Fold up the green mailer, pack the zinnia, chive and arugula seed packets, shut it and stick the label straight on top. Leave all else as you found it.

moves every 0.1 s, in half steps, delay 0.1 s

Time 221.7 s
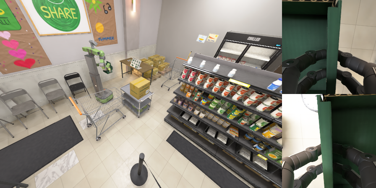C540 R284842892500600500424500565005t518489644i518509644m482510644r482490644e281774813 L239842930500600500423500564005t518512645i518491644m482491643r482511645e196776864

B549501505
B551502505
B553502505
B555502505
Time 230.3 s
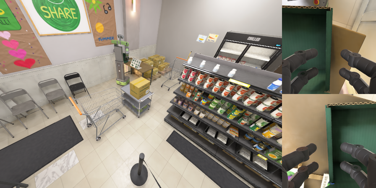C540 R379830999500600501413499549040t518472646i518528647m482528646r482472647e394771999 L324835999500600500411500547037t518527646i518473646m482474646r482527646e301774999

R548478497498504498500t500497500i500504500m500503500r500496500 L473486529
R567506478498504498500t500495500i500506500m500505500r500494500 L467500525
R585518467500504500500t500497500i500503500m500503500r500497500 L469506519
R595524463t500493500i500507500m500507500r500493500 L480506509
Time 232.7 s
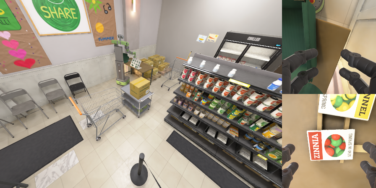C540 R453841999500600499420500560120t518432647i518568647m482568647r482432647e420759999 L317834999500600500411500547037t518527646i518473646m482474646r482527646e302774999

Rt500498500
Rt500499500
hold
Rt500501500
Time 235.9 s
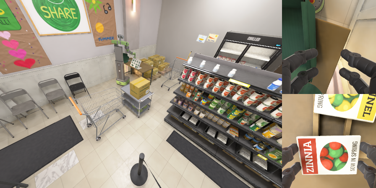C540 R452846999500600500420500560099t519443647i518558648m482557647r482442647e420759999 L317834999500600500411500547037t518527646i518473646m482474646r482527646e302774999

R500484498
hold
R500498500
R496500492
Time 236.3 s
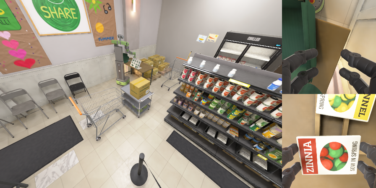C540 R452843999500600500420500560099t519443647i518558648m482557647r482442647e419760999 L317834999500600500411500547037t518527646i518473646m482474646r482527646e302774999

R477498463500498500500
R458494429
R445494408500496500500
R443490408
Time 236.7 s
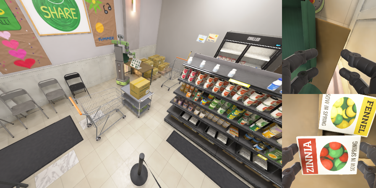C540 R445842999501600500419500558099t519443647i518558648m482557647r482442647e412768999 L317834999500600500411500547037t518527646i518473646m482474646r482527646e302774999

R443492410500496502500
R441494414
R437496416498496502500
R431494416
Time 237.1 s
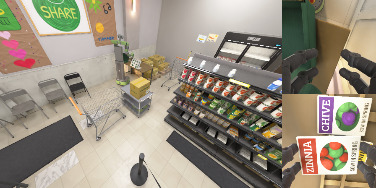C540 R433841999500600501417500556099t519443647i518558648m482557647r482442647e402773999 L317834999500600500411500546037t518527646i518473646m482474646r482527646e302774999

R427492416498496500500e457510409
R423490418e461506409
R422488424e467500415
R422486432498496502500
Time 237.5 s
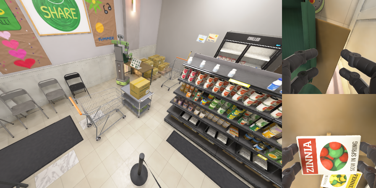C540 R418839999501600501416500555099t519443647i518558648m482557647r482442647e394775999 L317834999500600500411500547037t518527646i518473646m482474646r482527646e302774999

R422484442
R421482454500496502500
R415476475
R408472495498496502500
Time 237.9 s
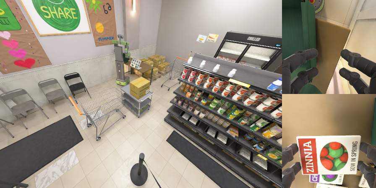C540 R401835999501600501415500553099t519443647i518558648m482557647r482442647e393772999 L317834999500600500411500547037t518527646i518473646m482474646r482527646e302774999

R402474513
R399484523500496502500
R399490533
R401492537500496502500
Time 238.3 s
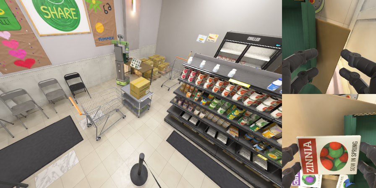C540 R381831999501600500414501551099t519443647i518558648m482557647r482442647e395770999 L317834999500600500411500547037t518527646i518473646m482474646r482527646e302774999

R407496543
R413500547500498502500
R417504551500498502500
R424508554500496502500
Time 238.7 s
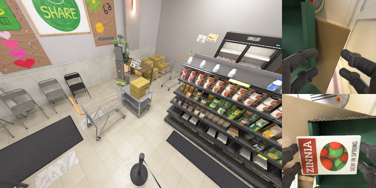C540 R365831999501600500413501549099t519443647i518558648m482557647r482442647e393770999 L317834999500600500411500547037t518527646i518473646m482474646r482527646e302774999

R432512558
R442520556502498502500
R463550537502498502500
R486580514
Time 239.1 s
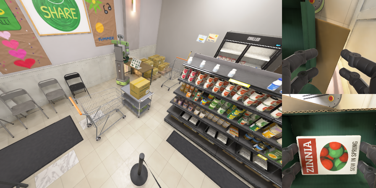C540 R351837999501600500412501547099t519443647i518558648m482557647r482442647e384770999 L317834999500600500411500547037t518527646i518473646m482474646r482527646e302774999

R498584500
R502570498
R502550498
R502534498t500506500i500492501m500490501r500509501
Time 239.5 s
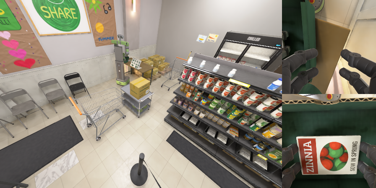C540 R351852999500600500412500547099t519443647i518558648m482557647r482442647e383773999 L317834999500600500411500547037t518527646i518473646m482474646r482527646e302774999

R500516498t500502500i500497500m500497500r500503500
Rt500499500i500501500m500501500r500499500
Rt500499500i500501500m500501500r500499500
Rt500498500i500502500m500502500r500498500
Rt500498500i500502500m500502500r500498500
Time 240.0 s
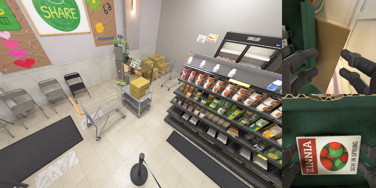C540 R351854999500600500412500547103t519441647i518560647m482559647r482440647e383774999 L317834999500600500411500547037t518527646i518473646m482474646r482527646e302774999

Rt500496500i500504500m500504500r500496500
hold
Rt500497500i500502500r500498500
Rr500499500
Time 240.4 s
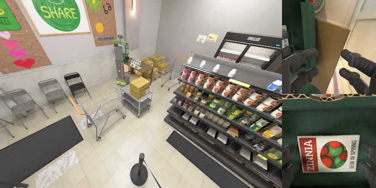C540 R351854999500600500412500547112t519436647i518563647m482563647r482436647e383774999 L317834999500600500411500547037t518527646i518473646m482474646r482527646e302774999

Rm500501500
hold
Ri500501500
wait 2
R500470498t500501500
R500440498t500502500i500499500m500499500r500501500
R500422498t500504501i500497501m500496501r500504501
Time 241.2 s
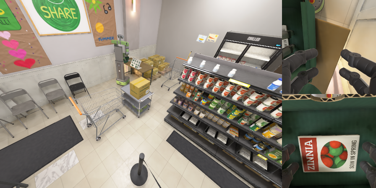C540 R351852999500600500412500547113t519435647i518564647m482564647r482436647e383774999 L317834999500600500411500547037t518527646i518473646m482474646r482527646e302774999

R504426494t500507501i500491502m500490502r500510502
R521434475500502500500t500499500i500501500m500500499r500500499e515494474
R543448455498504500500t500502500i500497500m500496500r500504500
R556464446498506500500t500496499i500503498m500505499r500495499
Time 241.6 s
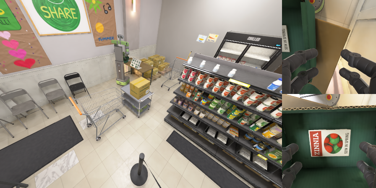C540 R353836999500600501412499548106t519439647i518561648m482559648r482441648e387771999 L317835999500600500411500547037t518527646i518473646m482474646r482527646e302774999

R562476448498506498500t500498499
R569488454500506498500r500496499
R575494460500506500500
R579498462498506500500i500501500
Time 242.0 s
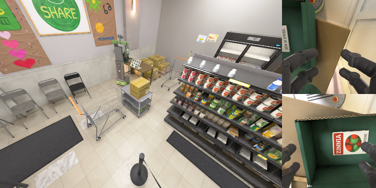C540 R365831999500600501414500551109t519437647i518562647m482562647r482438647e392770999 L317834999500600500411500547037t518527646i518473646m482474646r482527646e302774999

R579500464498504498500
R579500466500504498500
R579500466500506498500t500499500i500501500m500501499r500499500
R583506463500506498500
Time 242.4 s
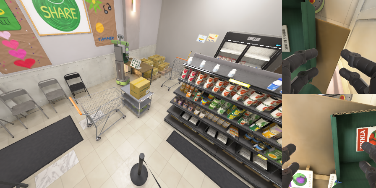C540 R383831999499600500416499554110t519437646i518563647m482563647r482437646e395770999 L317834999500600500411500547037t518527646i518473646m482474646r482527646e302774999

R589516465500506498500t500498500i500502500m500502500r500498500
R593526469500506498500m500502500
R589530475500506498500t500498500i500502500m500502500r500498500
R574528488500506498500m500502500
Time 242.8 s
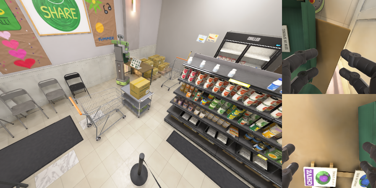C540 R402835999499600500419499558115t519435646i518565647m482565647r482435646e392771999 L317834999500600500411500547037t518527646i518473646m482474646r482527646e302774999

R554524504500506498500t500499500i500502500m500502500r500498500
R539518525500504498500t500499500m500502500
R529512541500504498500t500498500i500502500m500502500r500498500
R528508555500504498500
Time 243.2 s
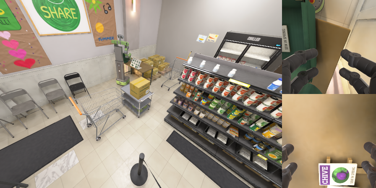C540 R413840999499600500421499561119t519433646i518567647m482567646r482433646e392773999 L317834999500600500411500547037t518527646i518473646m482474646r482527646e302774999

R530506565500506498500i500501500m500501500r500499500
R534504577t500499500i500501500m500501500r500499500
R532502577502504500500
R522500551
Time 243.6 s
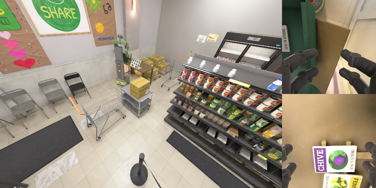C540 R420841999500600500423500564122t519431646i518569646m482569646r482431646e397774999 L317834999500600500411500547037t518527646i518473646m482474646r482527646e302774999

hold
hold
hold
hold
